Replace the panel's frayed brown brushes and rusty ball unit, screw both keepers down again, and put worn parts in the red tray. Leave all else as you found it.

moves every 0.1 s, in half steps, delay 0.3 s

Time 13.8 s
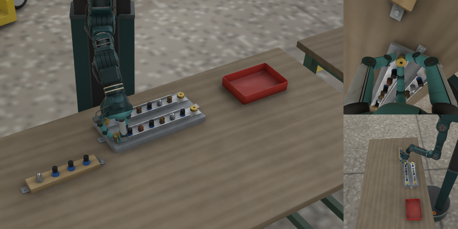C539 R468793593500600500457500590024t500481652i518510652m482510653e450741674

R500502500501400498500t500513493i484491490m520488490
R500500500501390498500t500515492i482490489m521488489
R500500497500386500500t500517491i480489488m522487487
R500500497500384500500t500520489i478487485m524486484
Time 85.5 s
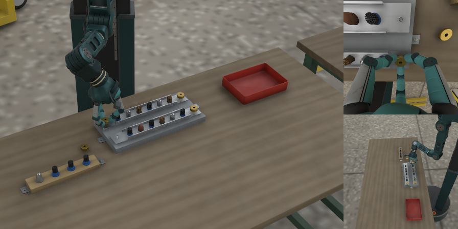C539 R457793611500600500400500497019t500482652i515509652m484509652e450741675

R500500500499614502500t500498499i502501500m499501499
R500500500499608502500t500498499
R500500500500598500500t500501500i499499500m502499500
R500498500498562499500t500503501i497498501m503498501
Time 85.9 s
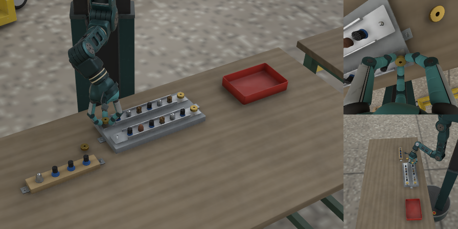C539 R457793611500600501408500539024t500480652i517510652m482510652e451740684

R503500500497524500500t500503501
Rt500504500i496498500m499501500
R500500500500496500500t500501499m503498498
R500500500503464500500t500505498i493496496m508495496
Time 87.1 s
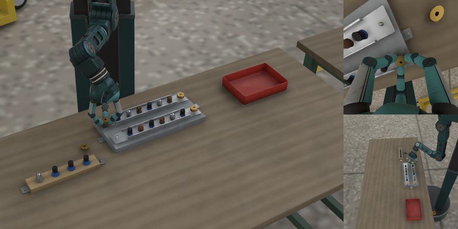C539 R457793611500600500405500530019t500482651i515509652m484509652e451740681

R500500500502578501500t500498500i502501500m499501500
R499500502500608500500t500498500i502501500m499501500
R499500502500616500500i502501500m498501500
R500500500500612500500i502501500
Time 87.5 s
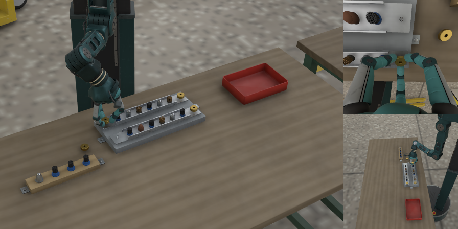C539 R457793611500600500400500502022t500480652i516509653m483510652e450741676

R502500501499606502500t500499500i503502500
R500500500499584502500t500503501i496498500m504498500
R501498498497544500500i496498500
Rt500504500
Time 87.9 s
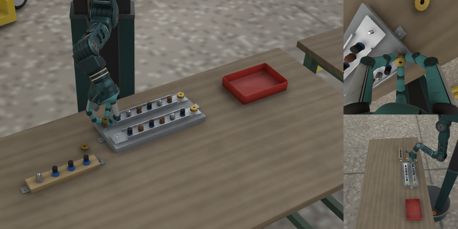C539 R457793611500600501431499572026t500478652i518510652m481511652e451739688

Rt500505500i499500500m499500500
R500502500500480500500t500504498i494496497m506496497
R500502500500444500500t500508496i487493493m513493493
R500500500500412500500t500512493i483490490m518490490
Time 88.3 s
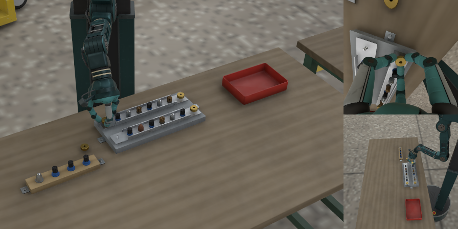C539 R457793611500600500463500593022t500481653i517510653m483510653e450739693

R500500500500394500500t500510495i486492493m514492493
R500500500500386500500t500511495i485492492m515492492
R500500500501384498500i485491492m515491492
R500498500501396498500t500508496i489494494m511494494
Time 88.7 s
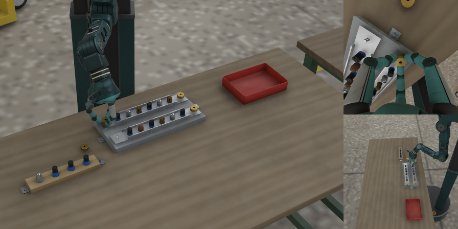C539 R457793611500600500433500575019t500482652i515509652m484509652e451739690

R500498500501436498500t500502499i497498499m503498499
R500498500500484500500t500499500i501500500m499500500
R500498500500546500500t500499500i501501500m499501500
R499500502502592501500t500498500i502501500m499501500
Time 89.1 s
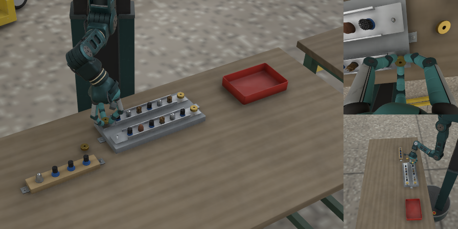C539 R457793611500600500400500504019t500482652i515509652m484509652e450741677

R500500503500612500500t500498500i502501500m499501500
R500500500499614502500t500498500i503501500m498501500
R500500500499608502500m499501500
R500500500499600502500t500501500i499499500m501499500
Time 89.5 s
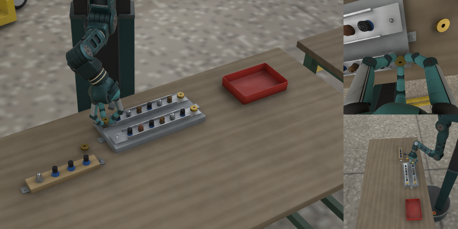C539 R457793611500600501404500527023t500480652i516510652m482510652e451740680

R500500500498568499500t500504500i496498500m504498500
hold
R500500500500506500500t500504500i496498500m504497500
R500500500499498502500t500502499i498499499m503498498
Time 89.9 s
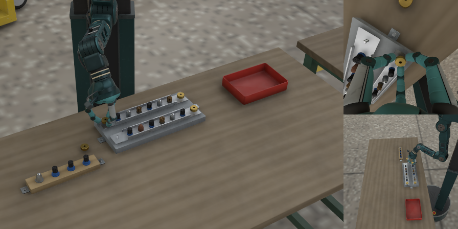C539 R457793611499600501450499587027t500478652i519511652m481511652e451739692

R500500500500466500500t500507497i492495496m509495495
R500500500500426500500t500511494i486492492m515491491
R500500500500400500500t500513494i485491491m516491491
R500500500500388500500
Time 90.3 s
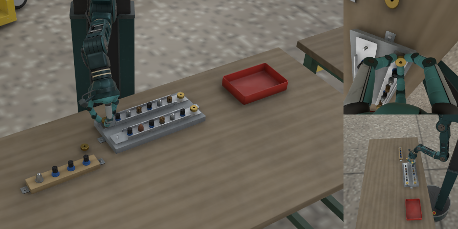C539 R457793611500600500462500592021t500481653i516509653m483510653e450739693

R500498500501384498500
R498498499501384498500t500511495i486492492m514492492
R498498499501414498500t500505498i493496497m507496497
R498498499500460500500t500499500i500500501m501500500
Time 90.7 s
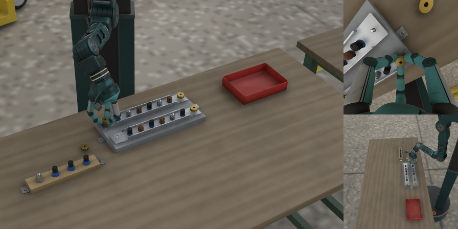C539 R457793611499600500414499551019t500482652i515509652m484509652e452740685

R500498500500520500500i501501500m499500500
R500500500502574501500t500499500i501501500m499501500
R499500502502604501500t500498499i502501499m499501499
R499500502500614500500i502501499m498501499
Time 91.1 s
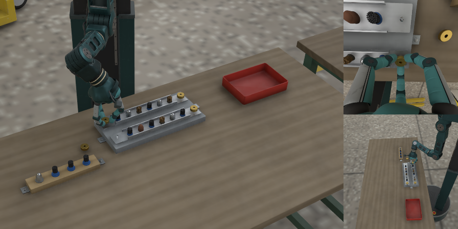C539 R457793611500600500400500494020t500481652i515509652m484510652e450741675

R500500500498612499500t500498500i502501500
R502500501497606500500
R502500501499586502500t500503501i497499501m502499501
R501500498499548502500
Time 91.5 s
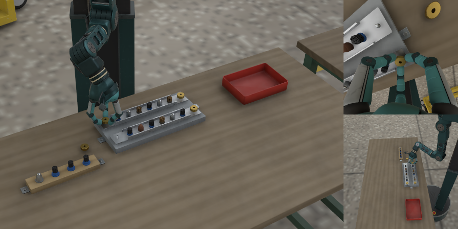C539 R457793611500600501417499556025t500479652i517510652m482511652e452740685

R501500498500518500500t500504500i496498500
Rt500505500i499500500m504498500
Rt500503499i495497498m504497498
Rt500507497i489494495m510494495
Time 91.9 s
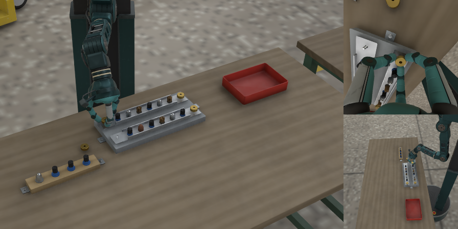C539 R457793611500600500462500593024t500480652i517510653m482510652e450739693

Rt500508496i487492493m512493494
R500500500500484500500t500508496m511494494
R500500500500448500500
R500500500500414500500
R500500500500396500500i489494494
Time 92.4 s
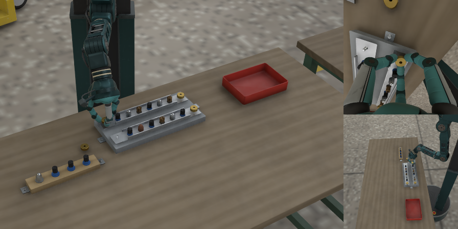C539 R457793611500600501464499593020t500483652i516509653m484509652e450739693

R500500500501388498500t500509495i487493493m511494494
R500500500501384498500t500511495i486492492m513493493
R500498500500392497500t500508496i488493494m510494495
R500498500501430498500t500503499i496498498m504498498
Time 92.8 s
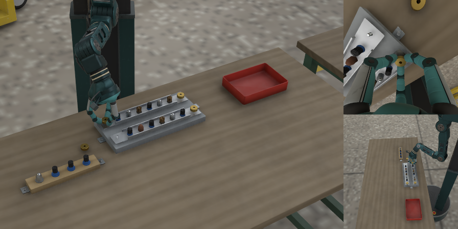C539 R457793611499600500422499562019t500482652i515509652m484509652e452740687

R500498500500478500500t500499500i501500500m499500500
R500498500500540500500t500499500i501501500m499501500
R499500502500590500500t500498500i502501500m499501500
R499500502502612501500t500498500i502501500m499501500
